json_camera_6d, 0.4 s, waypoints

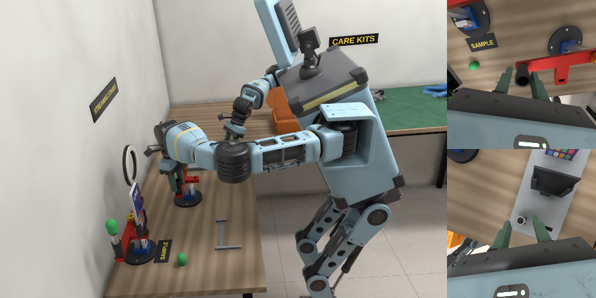R 19 -3 1749, -32 92 24, -49 -38 78, 44. L -163 127 1340, 10 88 47, 40 -46 79, 37. Base. Camera 1703, -9 -88 -47
{"right": {"position": [0.019, -0.003, 1.749], "rotation": [-0.807, -0.135, -0.575, -0.495, -0.377, 0.783], "gripper": 0.044}, "left": {"position": [-0.163, 0.127, 1.340], "rotation": [-0.910, -0.110, 0.400, 0.403, -0.463, 0.789], "gripper": 0.037}, "base": [0.000, 0.000, 0.000]}

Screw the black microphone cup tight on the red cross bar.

{"right": {"position": [0.019, -0.003, 1.749], "rotation": [-0.810, -0.135, -0.571, -0.490, -0.378, 0.785], "gripper": 0.044}, "left": {"position": [-0.163, 0.127, 1.340], "rotation": [-0.909, 0.268, -0.318, -0.405, -0.396, 0.824], "gripper": 0.037}, "base": [0.000, 0.000, 0.000]}
